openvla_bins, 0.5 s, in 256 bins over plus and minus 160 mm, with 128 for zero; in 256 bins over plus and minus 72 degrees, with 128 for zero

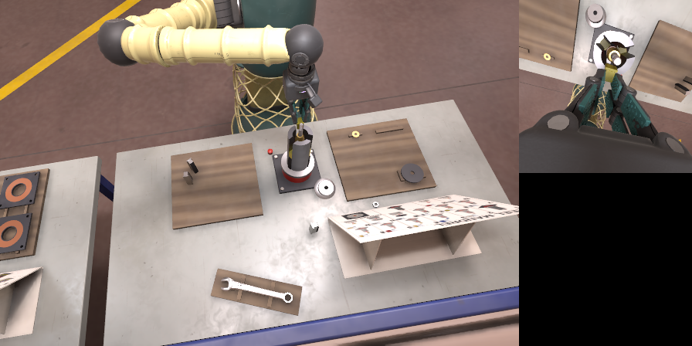R 109 -169 884, 7 45 89, -99 16 0, 13. Base. Camera 993, -6 -45 -89

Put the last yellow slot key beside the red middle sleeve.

128 135 142 129 127 128 19 128 128 128
